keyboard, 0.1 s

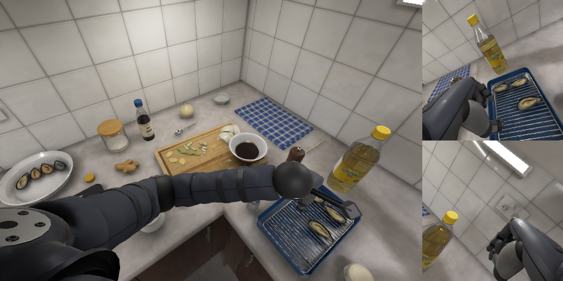R 524 333 265, 24 91 32, 56 -40 73, 0, tips 21 44 80, 17 48 125, 6 44 74, -10 40 66, -22 39 60. L 262 512 262, 14 99 -8, -67 4 -74, 25, tips 15 -19 125, 15 -74 126, 6 -43 74, -10 -40 66, -21 -39 60. Base. Head 25 46. Camera 649, 0 72 70, 100 0 0

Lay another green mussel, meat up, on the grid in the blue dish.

L> a4 r2 w6 q1 x1
